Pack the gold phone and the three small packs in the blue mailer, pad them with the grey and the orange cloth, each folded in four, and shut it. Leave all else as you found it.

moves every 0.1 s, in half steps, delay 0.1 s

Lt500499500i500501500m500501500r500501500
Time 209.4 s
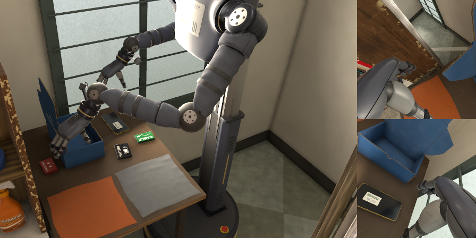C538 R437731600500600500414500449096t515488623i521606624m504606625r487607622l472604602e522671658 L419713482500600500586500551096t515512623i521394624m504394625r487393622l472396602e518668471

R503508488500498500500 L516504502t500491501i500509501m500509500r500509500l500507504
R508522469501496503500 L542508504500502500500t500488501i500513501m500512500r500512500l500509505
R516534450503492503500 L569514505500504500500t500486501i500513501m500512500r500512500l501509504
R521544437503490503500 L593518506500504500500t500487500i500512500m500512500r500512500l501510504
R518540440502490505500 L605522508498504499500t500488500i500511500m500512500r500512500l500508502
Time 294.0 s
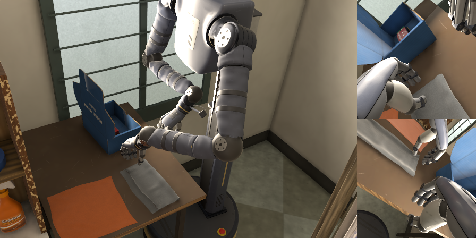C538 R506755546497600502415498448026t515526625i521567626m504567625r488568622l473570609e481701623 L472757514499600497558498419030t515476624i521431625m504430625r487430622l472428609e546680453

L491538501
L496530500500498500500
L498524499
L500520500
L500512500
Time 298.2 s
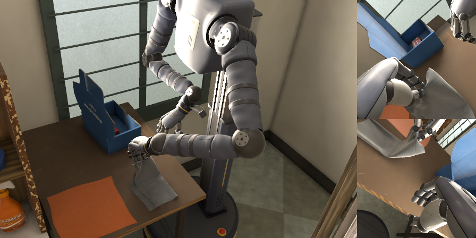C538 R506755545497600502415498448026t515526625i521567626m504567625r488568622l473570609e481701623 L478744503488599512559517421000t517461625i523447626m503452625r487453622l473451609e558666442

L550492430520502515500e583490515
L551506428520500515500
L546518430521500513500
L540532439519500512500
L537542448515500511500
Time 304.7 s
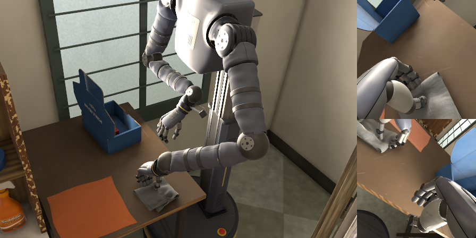C538 R506755546497600502415498448026t515526625i521567626m504567625r488568622l473570609e481701623 L489766489499600495560497420023t515477624i521437625m504440626r488442622l473438609e564673448

Li500505500m500506500r500506499l500505500
Li500506500m500506499r500506499l500505500
Li500506500m500507499r500505500l500506500
Li500507499m500507499r500504500l500506500
Li500508499l500505500
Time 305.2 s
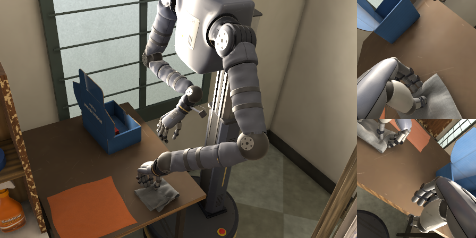C538 R506755546497600502415498448026t515526625i521567626m504567625r488568622l473570609e481701623 L489765490499600495560497420016t515477625i521443626m503448626r488451622l472446610e564673448

Li500507499
Li500506499
L503508497t501485497i499506497m501504498
Lt502474494i499510496m501507497
Lt503466489i499512494m501508496
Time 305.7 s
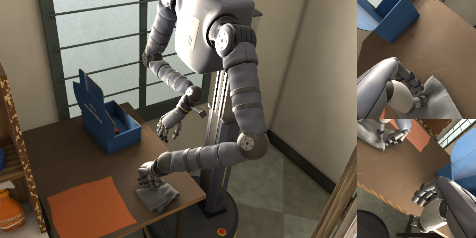C538 R506755546497600502415498448026t515526625i521567626m504567625r488568622l473570609e481701623 L489766489499600495560496420006t515475624i521454624m504453625r488453621l472451610e564673448

L502500501
L503490499t503472489i499514493
L501480498
L501472498
L500470500t503474489
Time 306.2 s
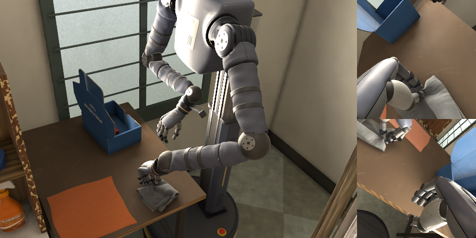C538 R505755546497600502415498448026t515526625i521567626m504567625r488568622l473570609e481701623 L489763489499600495560496420000t515465623i520452625m503455625r488453621l472451610e564672447

L500472500
L500480500
L500490500i499517492
hold
hold
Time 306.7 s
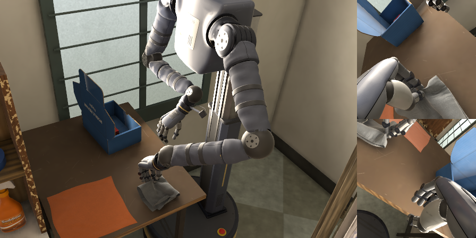C538 R506755546497600502415498448026t515526625i521567626m504567625r488568622l473570609e481701623 L490757489499600495560497420000t515465623i520451625m503455625r488453621l472451610e566669445

hold
hold
L496476505
L494450508
L494430515
L495422522
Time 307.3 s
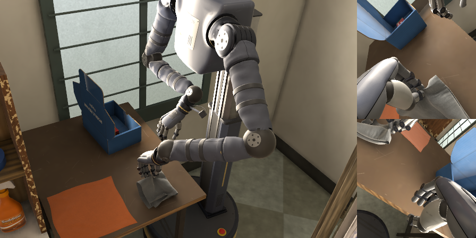C538 R506755546497600502415498448026t515526625i521567626m504567625r488568622l473570609e481701623 L489750490499600495560497420000t516465623i521452625m503455625r488453621l472451610e566667444

L498424540
L505432562
L511444583502500501500
L516456593
L519462596
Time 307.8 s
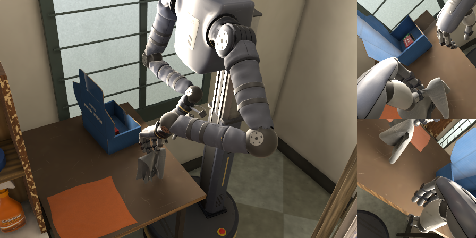C538 R506755546497600502415498448026t515526625i521567626m504567625r488568622l473570609e481701623 L490732506498600495560497420000t516465623i521452625m503455625r488453621l472451610e567665443

L518464598502500501500
L514464599
L505464597502500501500
L488466597
L465470590502500501500
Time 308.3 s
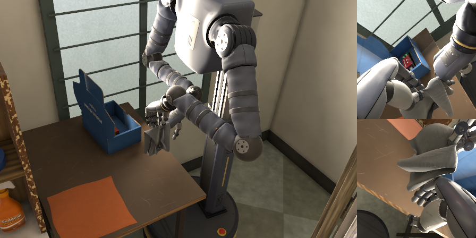C538 R506755546497600502415498448026t515526625i521567626m504567625r488568622l473570609e481701623 L493723530498600497560499420000t516465623i521452625m503455625r488453621l472451610e562680454

L439476574502500501500
L416484556502500501500
L404492538
L399496525502500501500
L397498520
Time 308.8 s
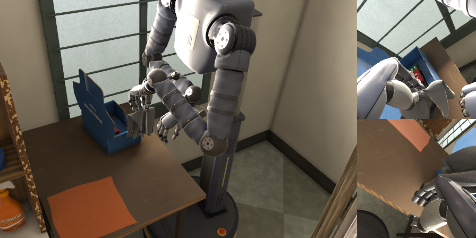C538 R505755546497600502415498448026t515526625i521567626m504567625r488568622l473570609e481701623 L473718549497600498560500420000t516465623i521452625m503455625r488453621l472451610e539693471

L399502519503500503500
L413520518
L428542518
L457562515
L479574513
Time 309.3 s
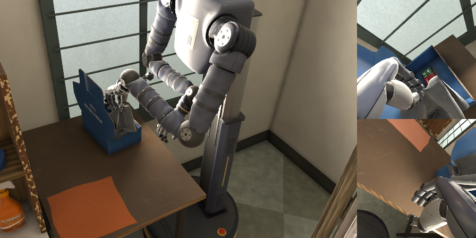C538 R505755546497600502415498448026t515526625i521567626m504567625r488568622l473570609e481701623 L449724554497600499560501420000t516465623i521452625m503455625r488453621l472451610e521693481

L485574520
L481564531
L474552537498498499500
L471544538
L471538538493500495500
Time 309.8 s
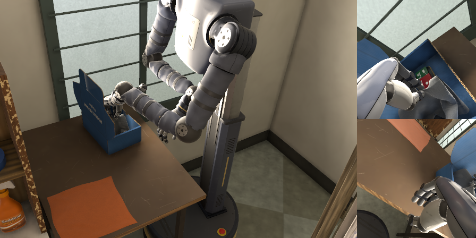C538 R506755546497600502415498448026t515526625i521567626m504567625r488568622l473570609e481701623 L443741562497600498561500421000t516465623i521452625m503455625r488453621l472451610e519695489

L475536535488500493500
L475532535487500490500e447482545
L476530533486500488500e438470540
L475526529483498489500e438464540
L481524525485498489500e449466540
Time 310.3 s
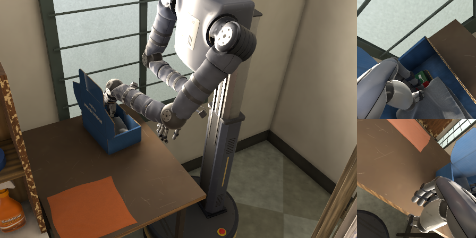C538 R506755546497600502415498448026t515526625i521567626m504567625r488568622l473570609e481701623 L436750571506599487560486421000t516465623i521452625m503455625r488453621l472451610e506691502

L489514515492500494500e470480525
hold
hold
hold
hold
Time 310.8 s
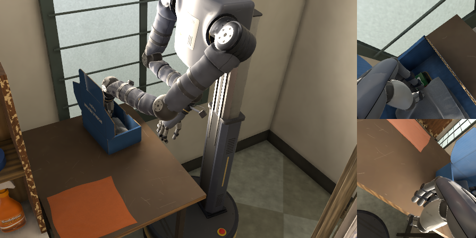C538 R506755546497600502415498448026t515526625i521567626m504567625r488568622l473570609e481701623 L435753573510598481560479423000t516465623i521452625m503455625r488453621l472451610e499687508

hold
hold
Rt500498500i500502500m500502500r500502500l500502500 Lt502478491i498513494m501503497r500497501l500497500
Lt501492497i500497500m500491500r499488501l498489501e493494495
Ri500502500 Lt499506500i499484501m499480501r499480500l499483501
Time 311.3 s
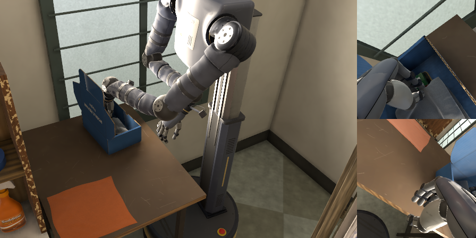C538 R506755546497600502415498448028t515525624i521568626m504568625r488569622l473571609e481701623 L435753573510598482560479422000t516464623i525453625m503454624r488451622l472449610e499687508

Lt499512502i498480501m500479502r500485500l500484500
Lt499514502i499482500m501485501r501491499l501490499
L500498500t500507501i498492500r501494500l501493499
Lr500496500
Li499500500
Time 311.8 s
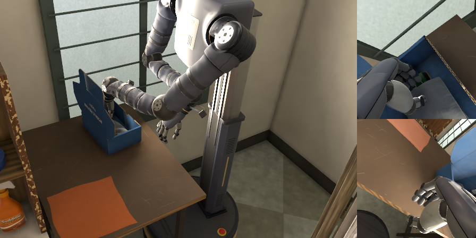C538 R505755546497600502415498448030t515524624i521569626m504569625r488570622l473572609e481701623 L435753573510598481560479422029t515475624i522430626m504431626r488432622l472430610e498686507

hold
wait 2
Le492492494
hold
Le490490492
L502500501
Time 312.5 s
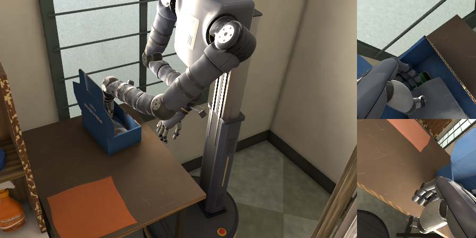C538 R506755546497600502415498448030t515524624i521569626m504569625r488570622l473572609e481701623 L435753573510598482560479423030t515476624i521431626m504430626r487430622l472428609e497685506

L500496500e488490493
L499484502e481484488
L494462504e475474483
L497442501507500505500e486480466
L505430493515500511500e511500448
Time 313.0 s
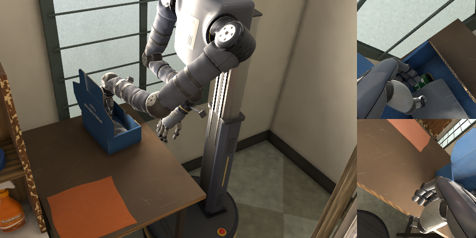C538 R506755546497600502415498448030t515524624i521569626m504569625r488570622l473572609e481701623 L434747574509598482560480422030t515476624i521430626m504430626r487430622l472428609e493681503

L518430477520498515500
L532436459523496518500
L548456442518492514500
L561484426510486506500
L566504419504482502500
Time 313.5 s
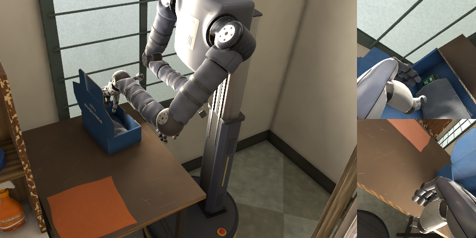C538 R506755546497600502415498448030t515524624i521569626m504569625r488570622l473572609e481701623 L440732566497600498564500423030t515476624i521430626m504430626r487430622l472428609e502683483

L568510418500480500500
L568508418498480499500
L569508416498480499500
L567510415501482498500
L568510418501482498500
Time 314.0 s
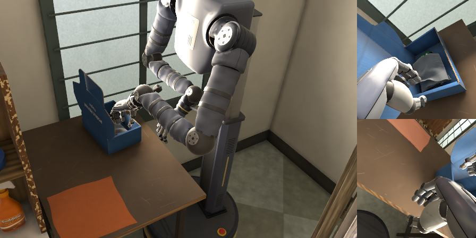C538 R506755546497600502415498448030t515524624i521569626m504569625r488570622l473572609e481701623 L460734541496600499578502437030t515476624i521430626m504430626r487430622l472428609e527686464

L561508415498480499500
L551508408498476499500e583462450
L524506404500472500500
L493506402500470500500
L459506410498468499500
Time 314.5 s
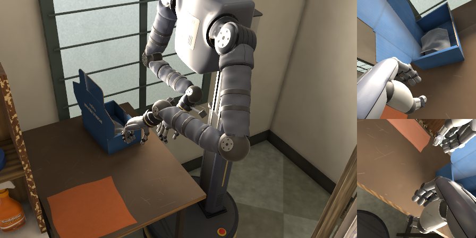C538 R506755546497600502415498448030t515524624i521569626m504569625r488570622l473572609e481701623 L472735516496600498590502456030t515476624i521430626m504430626r487430622l472428609e550677450

L434504419499468497500
L426504422501468498500
L434510419500468500500
R491500490500498500500 L459518412499466502500
R475500470500496500500 L486528403497466501500
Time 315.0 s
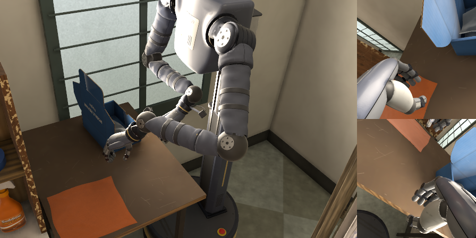C538 R505755545497600502415499448030t515524624i521569626m504569625r488570622l473572609e481701623 L456738493498600498599501485030t515476624i521430626m504430626r487430622l472428609e548675449

R456500449500492500500 L512536401498468499500e530488491
R441500433500490500500 L532538407500472500500e540484486
R432500424501490498500 L543540412500474500500e548484489
R427500425501490498500 L547542413500476500500
R426498426500492500500e461480454 L546540415497476501500
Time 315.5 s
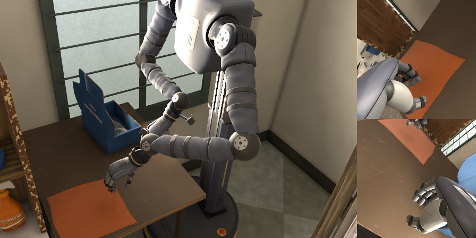C538 R491755529497600503419499441030t515524624i521569626m504569625r488570622l473572609e474700615 L462748468499600497599501513030t515476624i521430626m504430626r487430622l472428609e557673446

R423500429499494502500e461480454 L546538419497476501500
R420500432497494501500e464478455 L539532432500480500500
R418502436e469478459 L528524449500486500500
R416502435500498500500e473478454 L515512469500492500500
R416504437500498500500e476476453 L506506490
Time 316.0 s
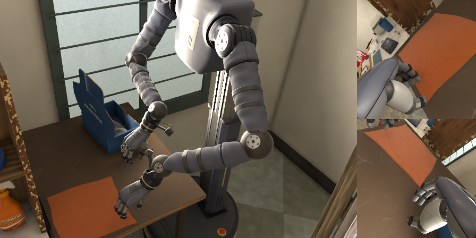C538 R472755512497600502422499437030t515524624i521569626m504569625r488570622l473572609e464694602 L472756450500600496595502530030t515476624i521430626m504430626r487430622l472428609e565670446

R419502439498498499500e480474453
R422502442498498499500e485474453
R435502452500498500500e490478457
R452502465e492484466
R472500480
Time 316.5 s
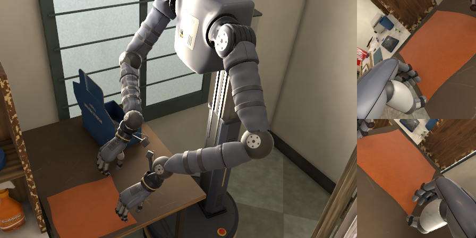C538 R449757495497600503424500436030t515524624i521569626m504569625r488570622l473572609e459687589 L472757449500600497595501531030t515476624i521430626m504430626r487430622l472428609e566670446

R489498491
hold
hold
R501504503 L500502500
R503520503 L497518501
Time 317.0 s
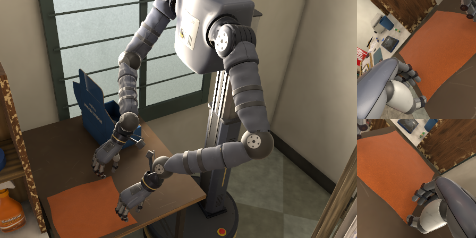C538 R447756493497600502423499436030t515524624i521569626m504569625r488570622l473572609e459686586 L473756449500600496595501531030t515476624i521430626m504430626r487430622l472428609e566670446

R505536504499500502500 L497534503
R505536504 L498536504
R503530503 L499530502
R500524500 L500524500
R500520500 L500520500
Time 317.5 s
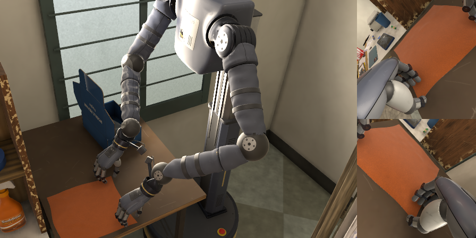C538 R447764494497600502424499436030t515524624i521569626m504569625r488570622l473572609e462688585 L472764449500600497595501531030t515476624i521430626m504430626r487430622l472428609e564674449

R500512500498500499500 L500512500
hold
hold
Rt502500500
Li501500500
R499508502t502500500 L500508500
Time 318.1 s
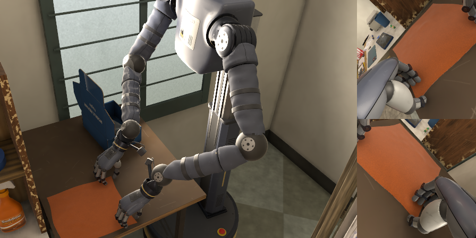C538 R447766494497600501424498436030t514525624i521569626m504569625r488570622l473572609e463688584 L472766449499600496595502531030t515476624i521431626m504430625r487430622l472428609e563676450

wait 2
Rt502499501
hold
Rt503499501
Rt502504500i500495500m500496500r500496500l500496500 Lt500496500i500504500m500505500r500505500l500504500
Rt501505500i500494500m500495500r500495500l500495500 Lt500495500i500505500l500505500
R500510500t501506500i500494500m500495500r500495500l500495500 Li500505500m500506500r500506500l500505500
Rt501506500i500494500m500495500r500495500l500495500 L501510498t501494500i500505500m500506500r500506500l500506500
Rt501507500i500494500m500495500r500495500l500495500 Lt501494500i500505500m500506500r500506500l500506500
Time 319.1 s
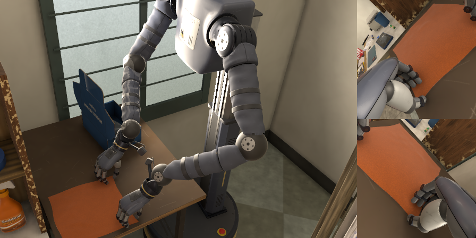C538 R448766494497600501424499435023t514526625i521564626m504564625r488565622l472567609e463688584 L472766450500600496595501531024t514475625i521435625m504436626r487435622l472433609e563676450

Rt502507500i500494500m500495500r500495500l500495500 Lt501493500i500506500m500506500r500506500l500506500
Rt502509499i500493499m500495500r500495500l500495500 Lt501492500i500506500m500506500r500506500l500506500
Rt502510499i500493500m500495500r500495500l500495500 Lt501491499i500506500m500506500r500506500l500506500
Rt502511499i500494500m500495500r500494500l500495500 Lt501489499i500506500m500506500r500506500l501506500
Rt502510499i500494499m500495500r500494500l500495500 Lt501488499i500506500m500506500r500506500l501506500
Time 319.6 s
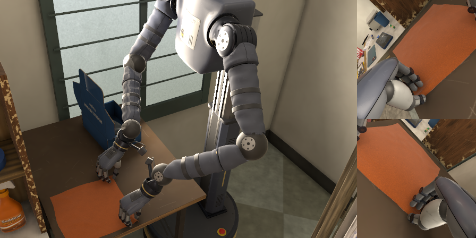C538 R448766494497600501424499435012t513529625i521555625m504557625r488558622l472560609e463688584 L472766450500600497595501531014t514473626i521443626m504444626r487444622l472442609e563676450

Rt502510499i500494498m500495500r500494500l500495500 Lt501489499i500507499m500506500r500506499l500506500
Rt501510499m500495500r500494500l500495500 Lt501489498i500506498m500505499l500505500
Rt502511499m500494500l501495500 Lt501488499r500502500
Rt502512498m500495499
Rt502510498i500502501m500498499 Lt501488498
